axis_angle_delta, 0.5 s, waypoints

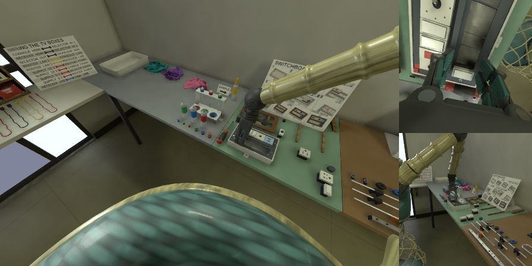R 590 -53 60, 0 -1 -100, -97 25 0, 56. Base. Camera 123 23 602, 60 20 -77, 31 -95 0

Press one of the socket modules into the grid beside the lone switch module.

position: -0.4 -1.6 1.4; rotation: 0.00 0.01 -1.00 4.0
base: 0.0 0.0 0.0
